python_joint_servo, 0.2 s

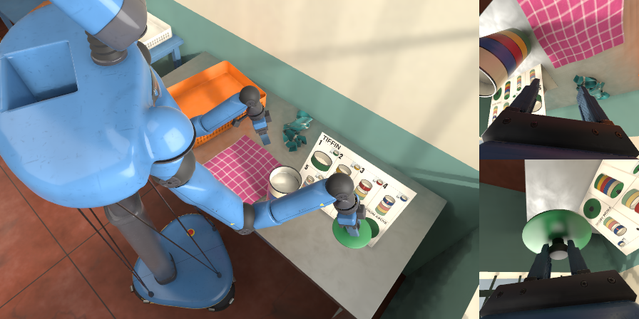R joints 21 23 109 -10 -107 16, 558 -441 330, 32 -30 -90, 68 73 0, 32. L joints -22 10 120 0 -113 5, 484 55 281, 28 -11 -95, 28 96 -3, 72. Torso joints 822. Base. Camera 57 -686 1298, 23 53 -81, 92 -40 -1
right.servo_j([0.374, 0.399, 1.904, -0.167, -1.875, 0.287])
right.gripper.move(0.032)
left.servo_j([-0.378, 0.183, 2.095, -0.003, -1.975, 0.092])
left.gripper.move(0.072)
torso.move(0.822)
base.move(0.000, 0.000, 0.000)

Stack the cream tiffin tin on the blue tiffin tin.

right.servo_j([0.374, 0.399, 1.905, -0.168, -1.875, 0.287])
right.gripper.move(0.000)
left.servo_j([-0.272, 0.126, 2.098, -0.010, -1.973, 0.095])
left.gripper.move(0.079)
